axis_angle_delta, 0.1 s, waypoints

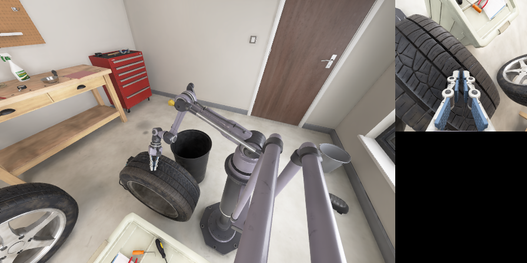R 506 77 677, -5 49 -87, 63 69 36, 6. Camera 36 403 1396, 33 -69 -64, -90 -43 0

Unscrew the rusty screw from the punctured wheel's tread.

position: 0.1 0.0 -0.1; rotation: -0.51 0.82 -0.24 0.5; gripper: 0.8
